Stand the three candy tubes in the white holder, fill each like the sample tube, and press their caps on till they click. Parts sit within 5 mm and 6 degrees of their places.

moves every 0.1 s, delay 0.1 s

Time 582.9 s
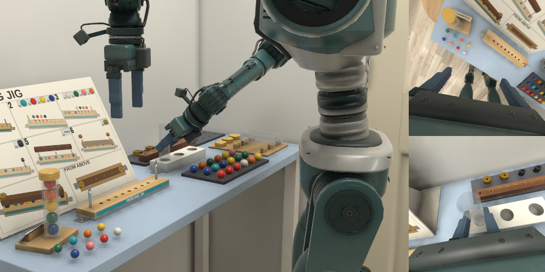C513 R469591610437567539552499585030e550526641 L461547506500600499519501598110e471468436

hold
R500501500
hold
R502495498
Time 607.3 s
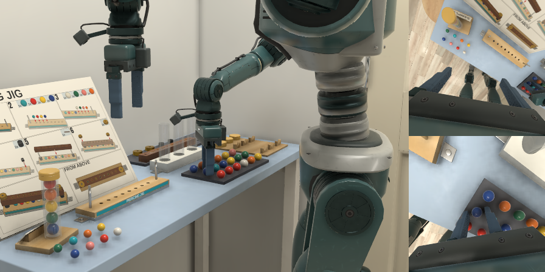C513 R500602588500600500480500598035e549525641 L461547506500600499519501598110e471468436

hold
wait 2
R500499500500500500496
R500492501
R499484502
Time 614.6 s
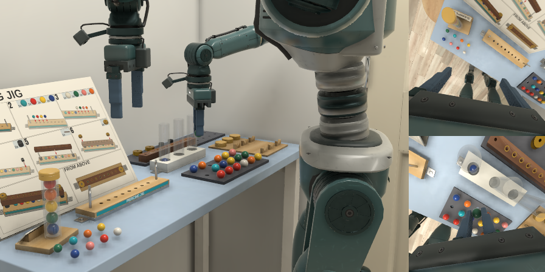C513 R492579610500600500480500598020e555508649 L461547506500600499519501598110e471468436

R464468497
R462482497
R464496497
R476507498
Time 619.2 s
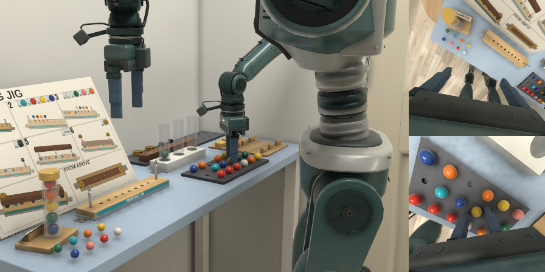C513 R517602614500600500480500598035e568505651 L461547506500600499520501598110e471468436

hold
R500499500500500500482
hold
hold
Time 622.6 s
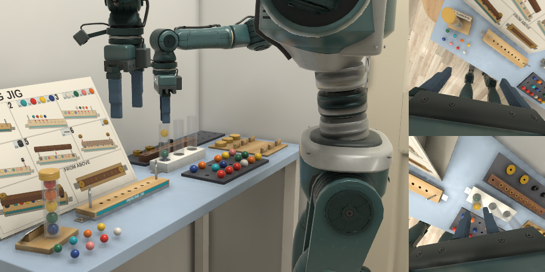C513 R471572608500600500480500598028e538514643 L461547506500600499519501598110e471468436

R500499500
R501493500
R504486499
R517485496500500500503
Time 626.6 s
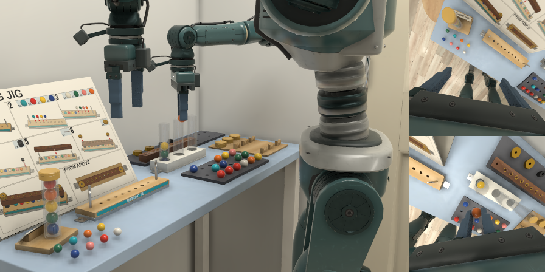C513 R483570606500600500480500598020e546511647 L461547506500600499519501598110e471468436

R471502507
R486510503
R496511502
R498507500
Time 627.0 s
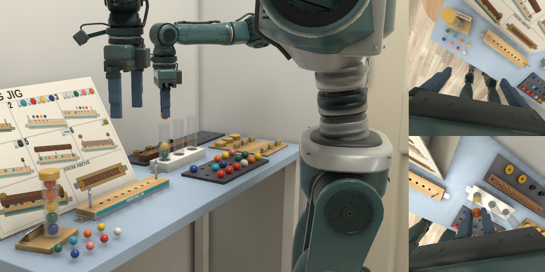C513 R471569608501600500480501598020e538512644 L461547506500600499520501598110e471468436

hold
hold
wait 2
R500501501
R500502501
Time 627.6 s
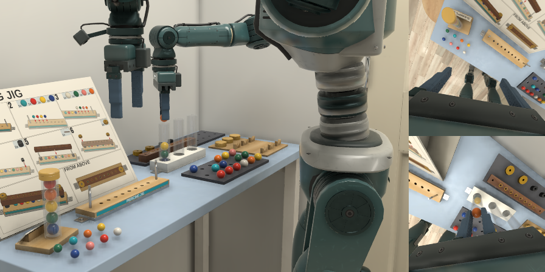C513 R471570608500600500480500598020e538513644 L461547506500600499519501598110e471468436

R500505501
R501506500
R501505500
R500502500500500500512
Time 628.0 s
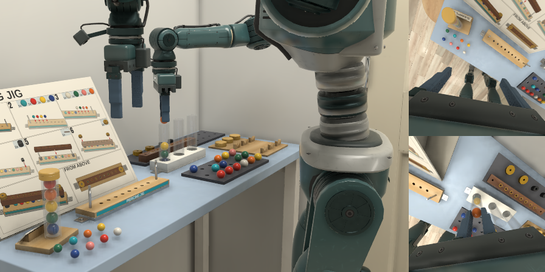C513 R471571609500600500480500598020e538514643 L461547506500600499519501598110e471468436

hold
hold
hold
R500496499
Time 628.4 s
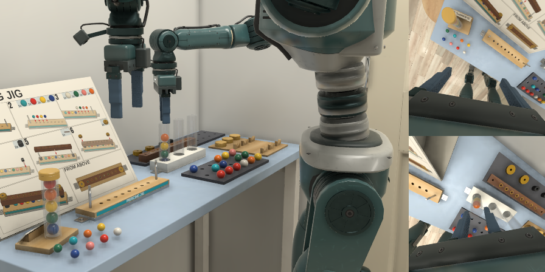C513 R471572609500600500480500598032e538514643 L461547506500600499519501598110e471468436

R502489498
R510485493
R523487485501501500503
R533498477
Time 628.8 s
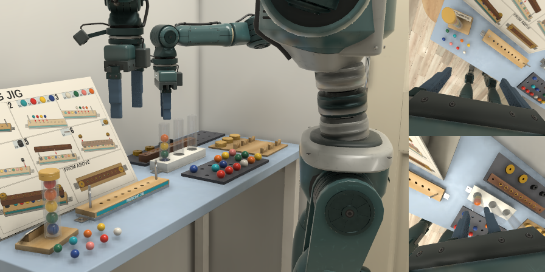C513 R473568607500600500480500598032e539513644 L461547506500600499519501598110e471468436

R539511473500500500500
R541522472
R540527472
R539529472
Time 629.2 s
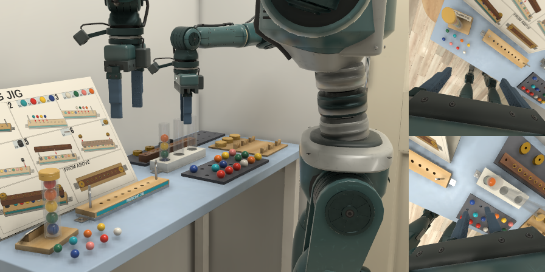C513 R488572597500600501480499598035e545514646 L461547506500600499520501598110e471468436

R539529472
R536530475
R530531479
R519528486e504511495
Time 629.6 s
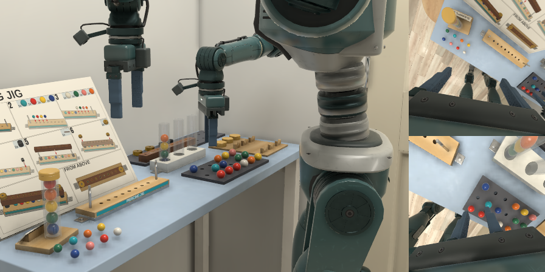C513 R504584586500600501480499598035e550519644 L461547506500600499519501598110e471468436

R509522493
R502515499
R501509500
R500504500
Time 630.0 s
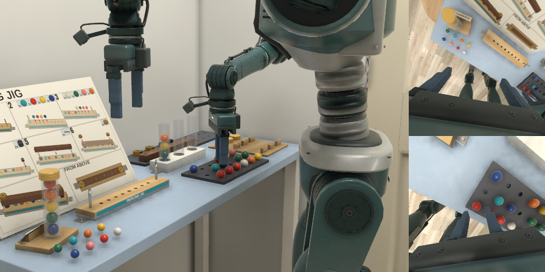C513 R509594582500600501480499598035e551523642 L461547506500600499519501598110e471468436

hold
hold
hold
R500507500
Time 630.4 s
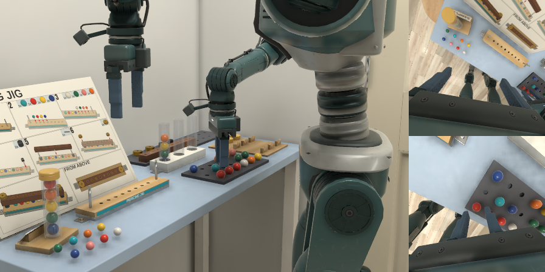C513 R509595582500600500480500598035e551524642 L461547506500600499519501598110e471468436

R500514500
R500518500
R500516500
R501510500
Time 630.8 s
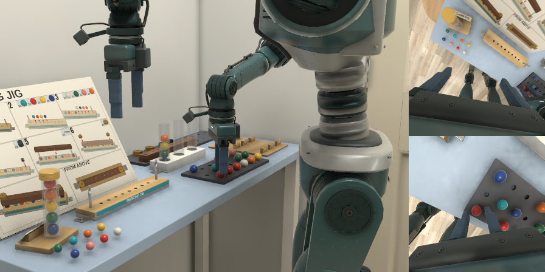C513 R509599582500600501480499598035e551525641 L461547506500600499520501598110e471468436

hold
hold
R500500500499500500482
hold
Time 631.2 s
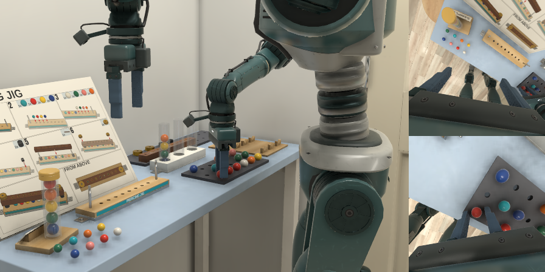C513 R509602582500600500480500598035e552526641 L461547506500600499520501598110e471468436

R500500500500500500500
hold
R499498500
R499491500
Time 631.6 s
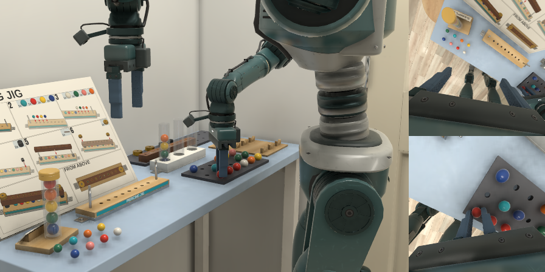C513 R509602582500600500480500598020e552526641 L461547506500600499519501598110e471468436

R498482501500500500497
R492470506
R484462512
R474461518
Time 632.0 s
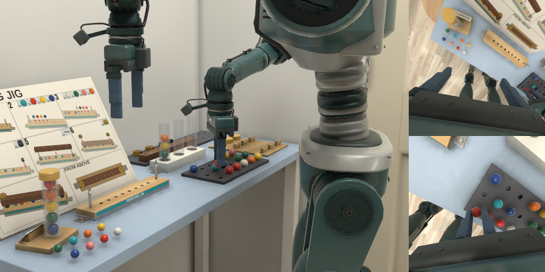C513 R507593584500600500480500598020e551523642 L461547506500600499519501598110e471468436

R466463523
R462465526
R461465527
R461466528
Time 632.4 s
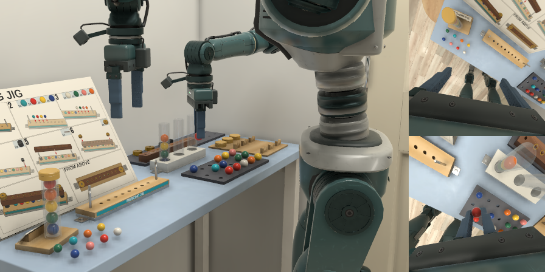C513 R493577593500600500480500598020e548516645 L461547506500600499519501598110e471468436

R460469528
R460480528e482491498
R462492526
R475504518
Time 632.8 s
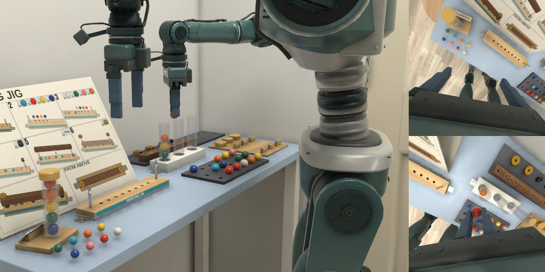C513 R476566605501600499480501598020e541512645 L461547506500600499519501598110e471468436

R488510508
R496511503
R498507501
R499504500
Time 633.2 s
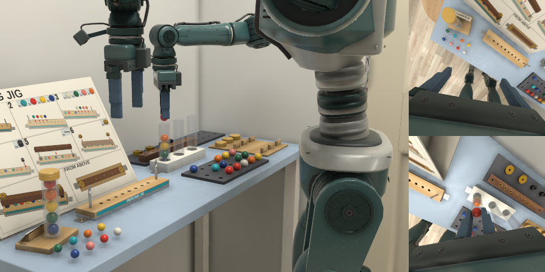C513 R471569608500600500480501598020e538512644 L461547506500600499520501598110e471468436

hold
hold
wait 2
R501503501
R502505501
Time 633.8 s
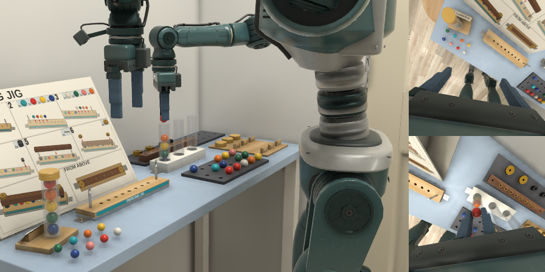C513 R471570608500600500480500598020e538513643 L461547506500600499520501598110e471468436

R501505500
R500503500500500500512
hold
hold
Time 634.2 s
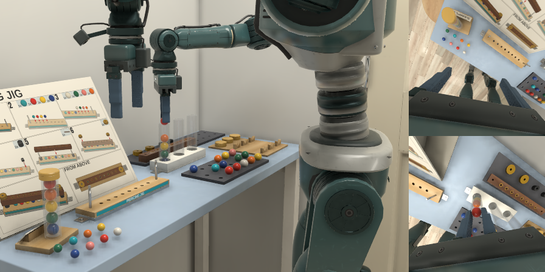C513 R471572609500600500480500598025e538513643 L461547506500600499519501598110e471468436

hold
R500499500
R501493499
R504487497500501500500
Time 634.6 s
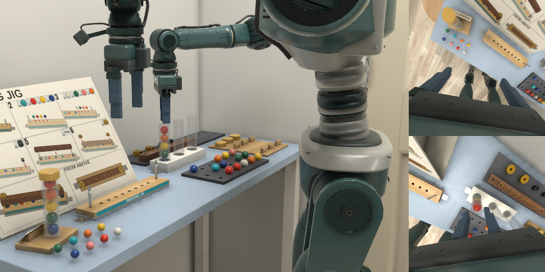C513 R471572609500600500480500598032e538513643 L461547506500600499519501598110e471468436

R513485490501504500503
R524491483501507500500
R530508479500509500500
R530526478499510500500
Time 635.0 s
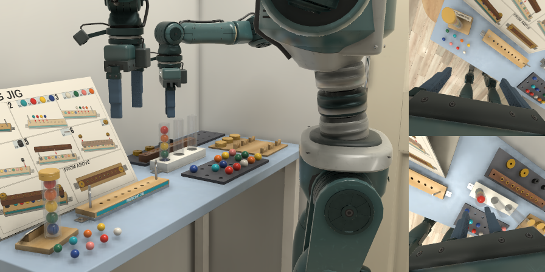C513 R477567605500600501485500599035e540512645 L461547506500600499519501598110e471468436

R527538480499511500500
R523543483500511500500
R518542487500509500500
R512538491500506500500
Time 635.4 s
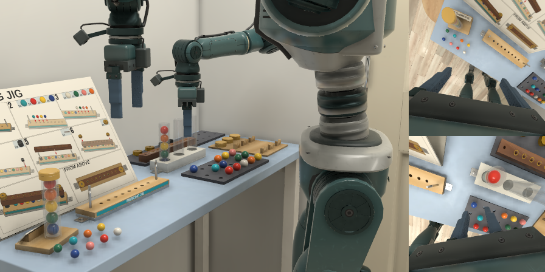C513 R488581597500600500501500600035e546517644 L461547506500600499519501598110e471468436

R506528495
R503519498
R500510500500500500500
R500506500
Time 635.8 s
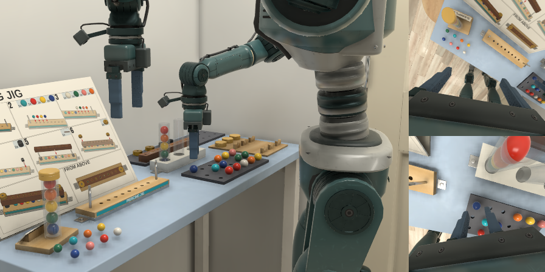C513 R491593594500600500506500600035e547522642 L461547506500600499519501598110e471468436

hold
hold
hold
R500507500
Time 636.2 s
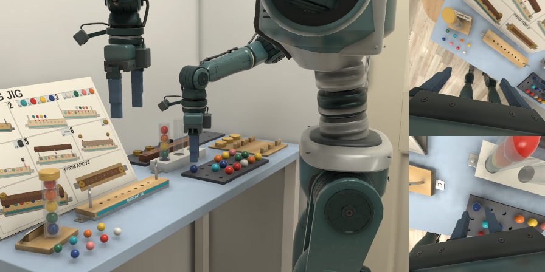C513 R491595594500600500506500600035e547523642 L461547506500600499519501598110e471468436

R500514499e497503498
R501518499
R499515500
R501510500
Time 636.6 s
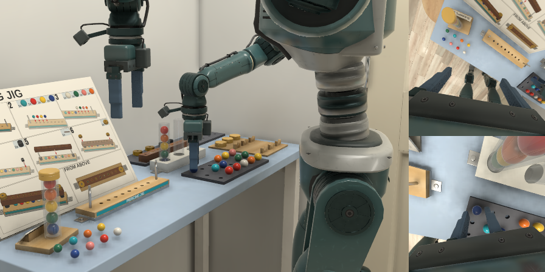C513 R491600594500600500506500600035e546524641 L461547506500600499520501598110e471468436

hold
hold
R499500500500500500482
hold
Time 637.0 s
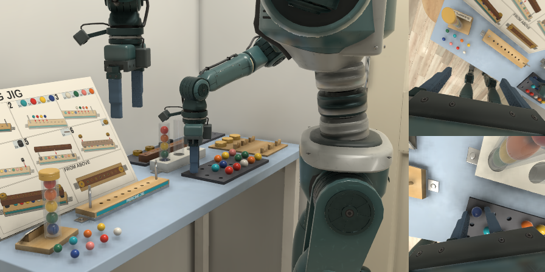C513 R492602594500600500506500600035e546525640 L461547506500600499520501598110e471468436

hold
hold
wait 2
R500499500500500500497
R500493500
